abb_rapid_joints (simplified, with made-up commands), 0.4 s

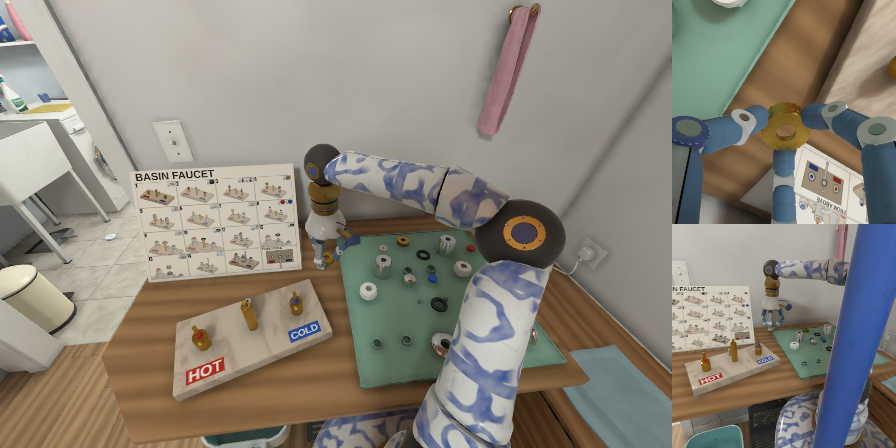R joints 45 41 91 95 -41 87 -45, 472 100 108, 1 0 -100, -8 100 0, 30, tips 0 -21 146, 20 12 146, -21 12 146. Torso joints 374. Base. Camera 25 139 571, 77 -11 -62, -14 -99 0
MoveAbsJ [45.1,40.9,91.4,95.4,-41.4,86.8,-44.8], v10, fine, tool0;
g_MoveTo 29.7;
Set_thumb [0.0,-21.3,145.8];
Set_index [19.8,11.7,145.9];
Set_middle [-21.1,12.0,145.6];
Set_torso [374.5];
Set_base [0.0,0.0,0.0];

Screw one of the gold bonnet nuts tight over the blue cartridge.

MoveAbsJ [41.5,44.9,104.2,99.6,-42.8,92.9,-71.9], v300, fine, tool0;
g_MoveTo 15.2;
Set_thumb [0.0,-8.7,140.2];
Set_index [3.1,1.9,137.5];
Set_middle [-4.8,3.0,138.2];
Set_base [-0.2,0.1,0.0];
